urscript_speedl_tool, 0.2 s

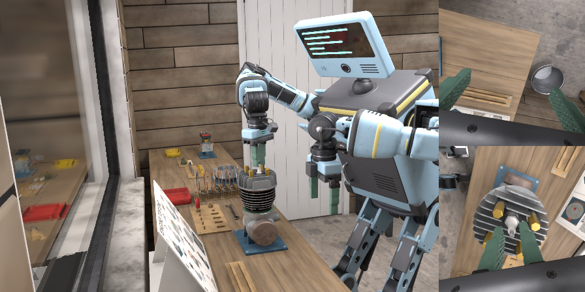R 114 371 1322, 0 100 0, -72 0 -70, 22. L 259 408 1027, -1 100 1, 19 1 -98, 110. Base. Camera 672, -1 23 97, 100 6 0

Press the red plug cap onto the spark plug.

speedl(in_tool([-0.095, -0.016, -0.093, 0.00, 0.00, -0.17]), a=5) # right
rq_move(176) # right
speedl(in_tool([0.000, 0.000, 0.000, 0.00, 0.00, 0.00]), a=5) # left
rq_move(0) # left
set_base([0.000, 0.000, 0.00])
